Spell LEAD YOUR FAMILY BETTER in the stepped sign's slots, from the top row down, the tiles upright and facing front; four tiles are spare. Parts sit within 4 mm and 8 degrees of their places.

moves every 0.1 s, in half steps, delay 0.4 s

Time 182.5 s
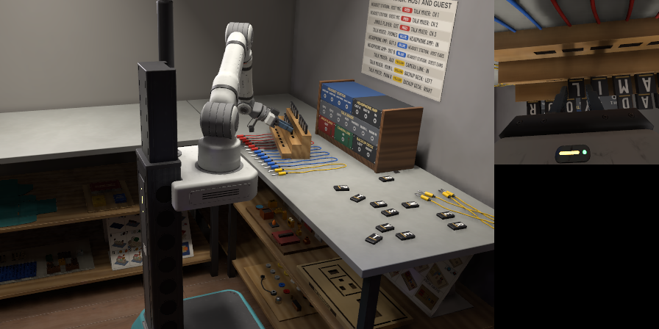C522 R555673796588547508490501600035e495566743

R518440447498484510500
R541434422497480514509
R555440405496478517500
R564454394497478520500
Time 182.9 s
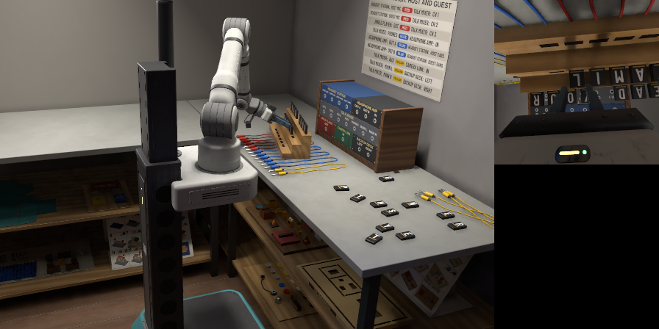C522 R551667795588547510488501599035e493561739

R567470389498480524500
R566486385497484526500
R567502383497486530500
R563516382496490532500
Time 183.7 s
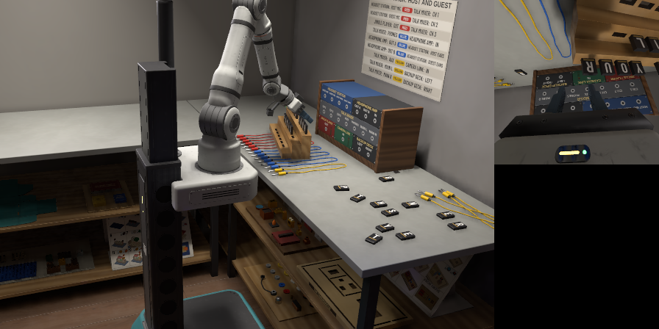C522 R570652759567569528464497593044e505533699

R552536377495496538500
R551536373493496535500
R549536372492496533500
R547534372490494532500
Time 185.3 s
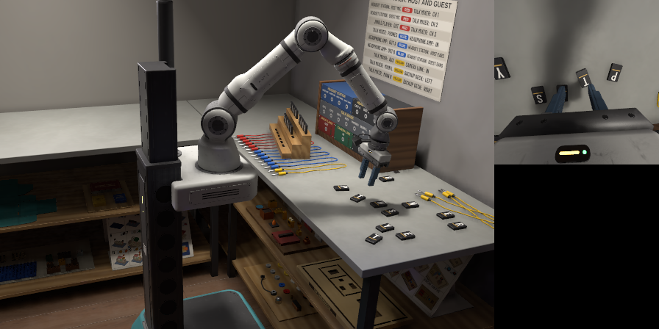C522 R610676658483598505458488590044e554552658

R528524406480494515500
R517526440485496511500
R507528473492498506500
R502526492
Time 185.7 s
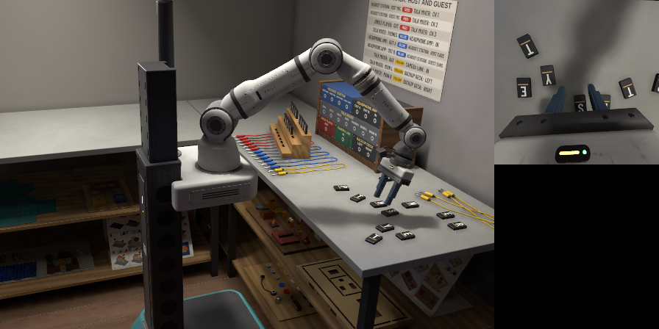C522 R617681631466594489456495590044e565568648

R500516500
R501506502
R500502502
hold
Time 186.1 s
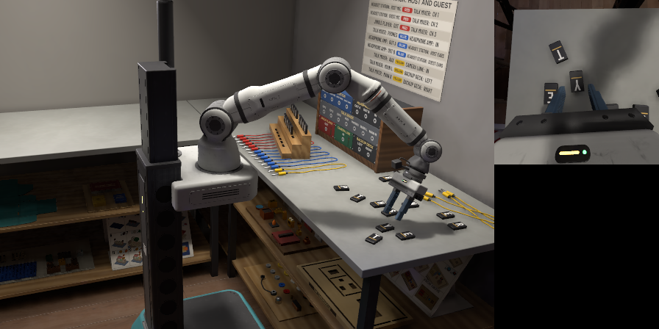C522 R621686616458588479454500589044e571579644

hold
hold
R494516500500498500500
R488532499500496500500
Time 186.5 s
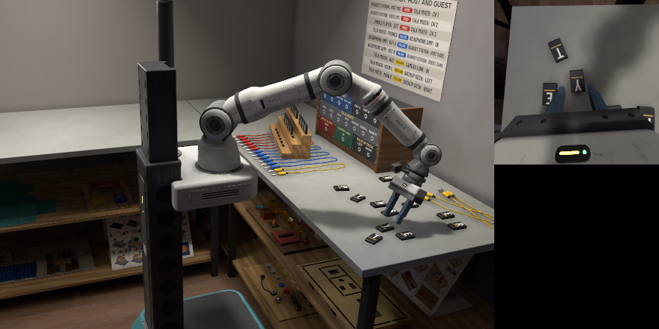C522 R621688616458588478454500589044e572581644

R486536498
R492526498500498500500
R498514500
hold
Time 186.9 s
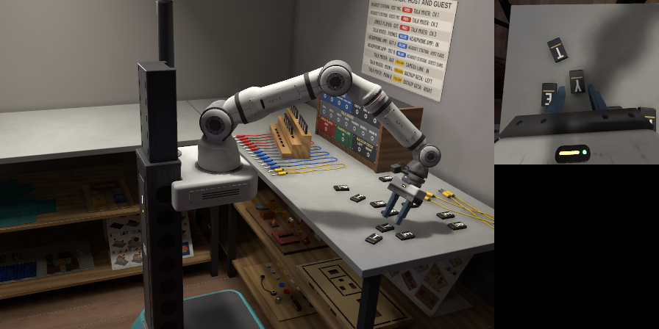C522 R620690616459588478453500588044e572581644

hold
R500500500500500500478
hold
hold
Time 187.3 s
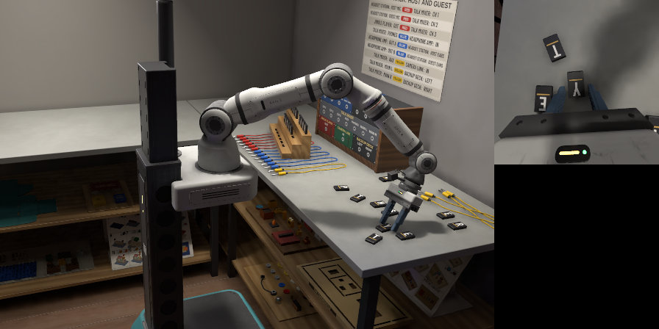C522 R619694616459588477452500588044e573583643

hold
hold
hold
hold
hold
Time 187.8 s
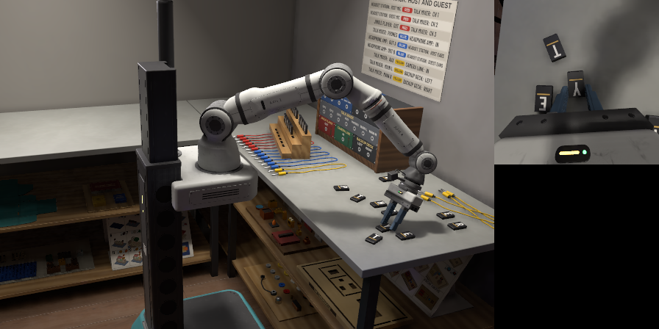C522 R619694616459588477452500588032e573583643

R500484500
R500468502
R496458517503500495500
R489462543509502490500
R480464579516506486500
R473464607521508483500
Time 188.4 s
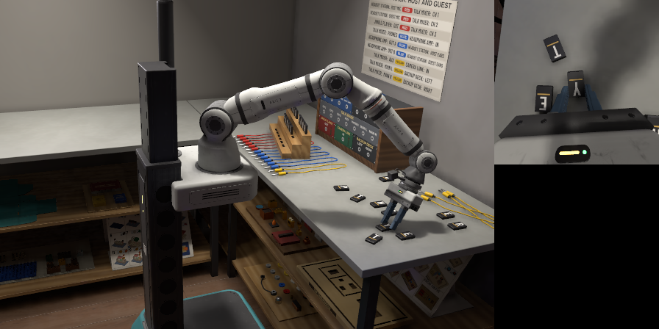C522 R619693616459588477452500588031e572583643

R466464626522508479500
R465464631522508477500
R462464635522508477500
R464464635523508475500
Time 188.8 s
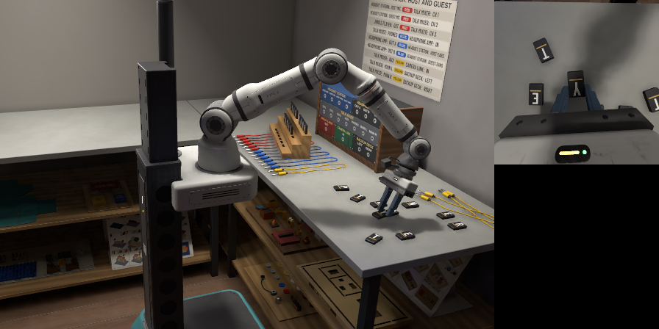C522 R616685627465592485454497589031e568573646

R462462633521508474500
R462462633519508474500
R460462632519510474500
R460462632519510474500
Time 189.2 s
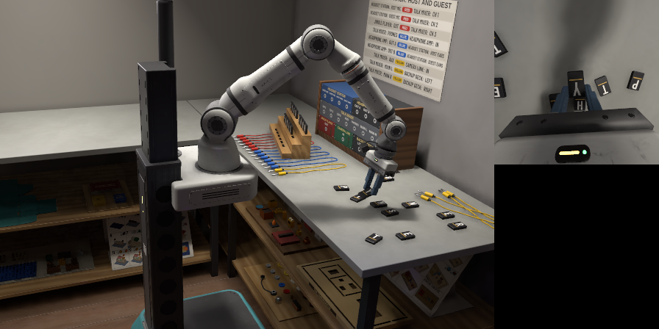C522 R609678652480598500458491590031e557556656

R461460630517510473500
R459458630516510471500
R457458629516510469500
R455458629514508469500
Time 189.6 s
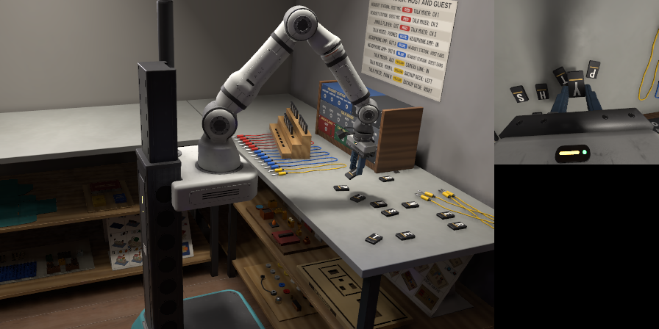C522 R601671679498599513461487591031e543543665

R455458627513506466500
R455456627511506466500
R452454624509506463500
R450452624509504463500
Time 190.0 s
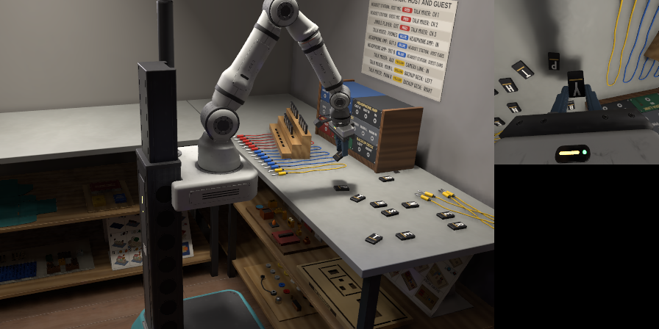C522 R593663704519595523465485592031e528535674

R446450623509504463500
R446450623509506463500
R442454622509510463500
R440464621509512465500
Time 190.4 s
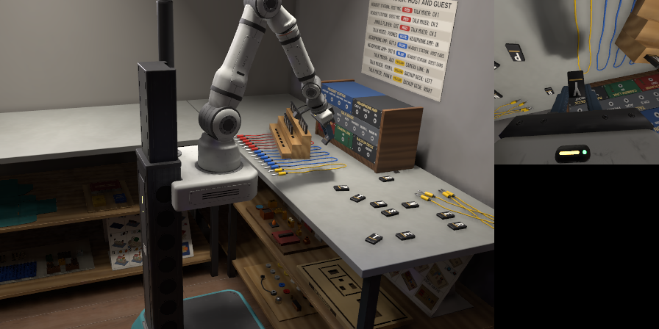C522 R584655728543586528465487593031e514530681

R437478618506514468500
R436494614503518472500
R438518608501522473500
R441542601496524474500
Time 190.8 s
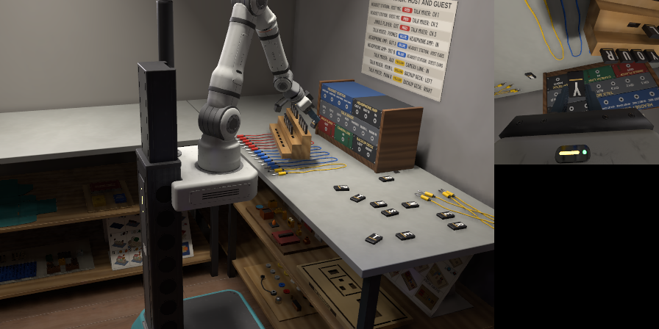C522 R573646752565570529468491594031e504529689

R458568582493522478500
R476582562494520484500
R494578532496512491500
R503562511499506496500
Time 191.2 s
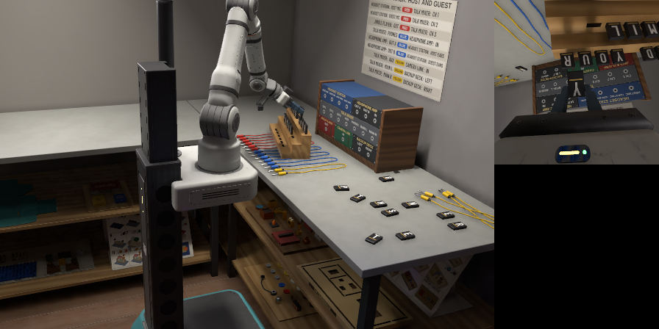C522 R560646774581556520479495598031e498535708

R504536499
R502516499
hold
hold
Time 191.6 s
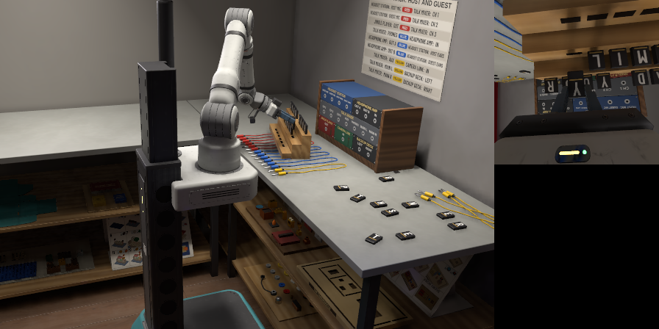C522 R556661785588547508490500600031e495552731

hold
R500506502499500498500
R499512504497498497500
R499520506499498498500
R500522502
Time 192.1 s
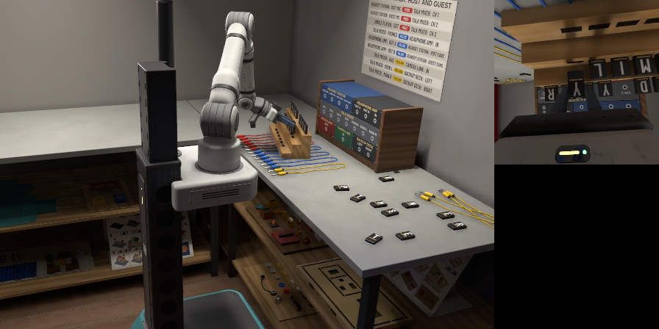C522 R556664785588547508490500600031e496556735

R498524500
R498524500
R500522500
R500520500
